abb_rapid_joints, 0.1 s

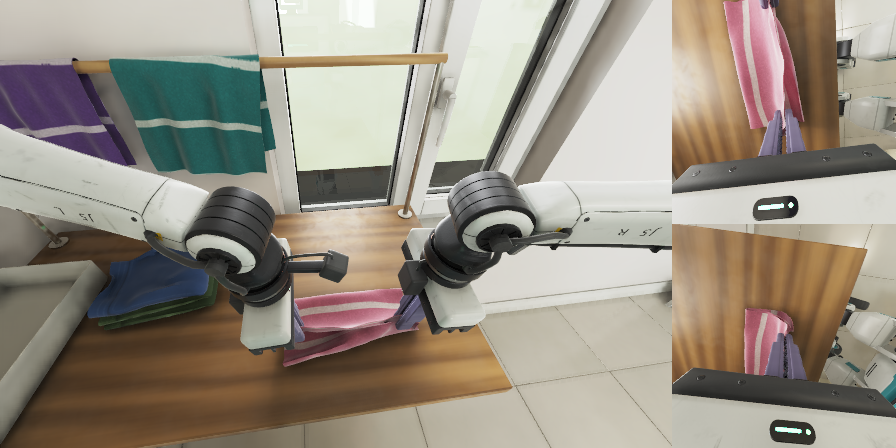R joints 96 43 -97 127 -93 78 -13, 365 -114 57, 9 12 -99, -99 -12 -10, 3. L joints 110 29 -111 127 -89 66 13, 347 66 57, 11 -9 -99, -99 -13 -10, 7. Torso joints 271. Base. Head 0 42. Camera 154 0 467, 74 0 -67, 0 -100 0
T_ROB_R: MoveAbsJ [96.2,43.2,-97.2,127.2,-92.8,77.7,-12.7], vmax, fine, tool0;
T_ROB_R: g_MoveTo 3.0;
T_ROB_L: MoveAbsJ [110.5,29.2,-110.9,127.3,-89.1,66.2,13.1], vmax, fine, tool0;
T_ROB_L: g_MoveTo 7.3;
Set_torso [271.3];
Set_base [0.0,0.0,0.0];
Set_head [0.0,42.0];

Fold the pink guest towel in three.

T_ROB_R: MoveAbsJ [95.9,43.3,-97.5,127.9,-93.9,77.4,-12.0], vmax, fine, tool0;
T_ROB_R: g_MoveTo 0.0;
T_ROB_L: MoveAbsJ [110.5,28.4,-111.4,128.3,-90.9,66.3,15.2], vmax, fine, tool0;
T_ROB_L: g_MoveTo 4.3;
Set_head [-0.1,42.0];
